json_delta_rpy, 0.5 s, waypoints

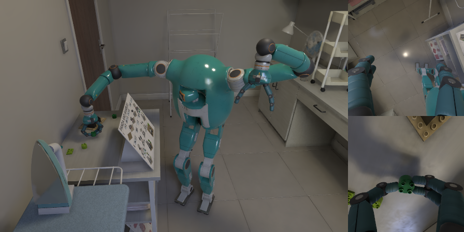R 453 -533 776, 0 1 -100, -91 42 1, 24, tips 0 -22 128, 12 19 131, -12 19 131. L 359 379 1152, 22 0 -98, 0 -100 0, 126, tips 0 75 145, 12 -74 147, -12 -74 147. Base. Camera 1335 498 1618, -77 -40 -49, -46 89 -1

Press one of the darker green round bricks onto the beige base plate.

{"right": {"position": {"x": -101.4, "y": -36.9, "z": 47.0}, "rotation": {"roll": -0.1, "pitch": 0.1, "yaw": -3.5}, "grip": 0.07, "thumb": {"thumb_x": 0.0, "thumb_y": 11.7, "thumb_z": -5.4}, "index": {"index_x": 0.0, "index_y": -10.9, "index_z": -4.9}, "middle": {"middle_x": 0.0, "middle_y": -11.0, "middle_z": -4.8}}, "left": {"position": {"x": -0.3, "y": 0.1, "z": 0.1}}, "base": {"forward": 0.1, "left": 0.0, "turn_left": 0.0}}
